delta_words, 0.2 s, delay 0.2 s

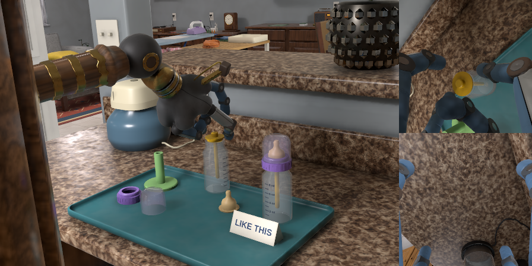R 570 204 724, 0 100 0, 93 0 -37, 195, tips 0 -110 179, 109 0 179, 0 109 179, -109 0 179. L 14 310 1035, 46 70 55, 76 1 -65, 55, tips 0 37 179, 54 0 179, 0 -38 179, 26 0 114. Camera 468, -2 29 96, 100 6 0

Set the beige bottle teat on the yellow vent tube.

R near 1 tipaway 0 L right 4 up 10 near 45 tipnear 1 cw 7 tipleft 1 close 1t500500500i500500500m500500500r500500500
